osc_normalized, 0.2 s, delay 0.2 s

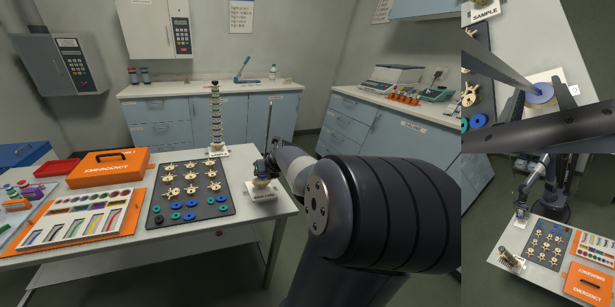R 547 -111 101, 64 0 -77, 0 -100 0, 44. Base. Head -12 32. Camera 28 134 540, 83 -18 -53, -21 -98 0

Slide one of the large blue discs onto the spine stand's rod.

[0.000, 0.000, -0.009, 0.000, 0.000, 0.000, 0.38, 0.000, 0.000, 0.000, 0.000, 0.000]
